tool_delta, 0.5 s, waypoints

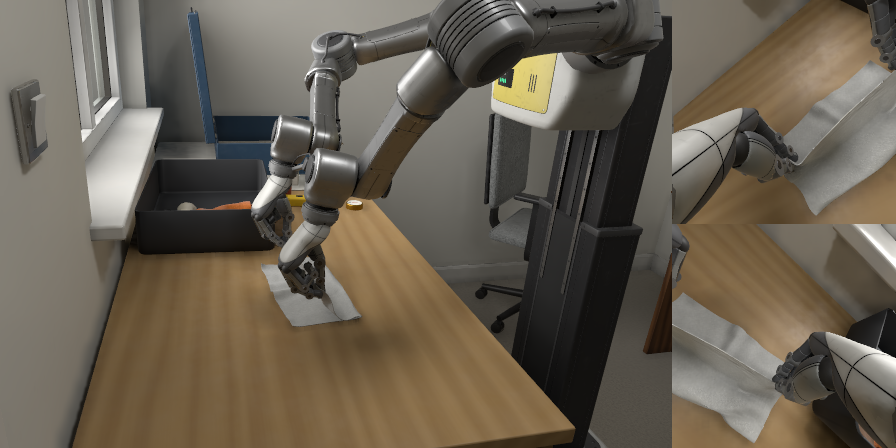R -88 478 1124, 40 91 14, -86 42 -30, 0, tips 19 53 132, 26 60 136, 7 50 131, -11 46 61. L -12 487 913, 41 91 10, 88 -42 22, 0, tips 18 -45 134, 29 -54 136, 7 -51 134, -11 -47 60. Base. Camera 551, 2 36 93, 100 -5 0

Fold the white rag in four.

R499536515507500500500t502520490i496484493m498496497r500500501 L500470512493499500500t503471487i492516493m498511494r500500500 B500500500
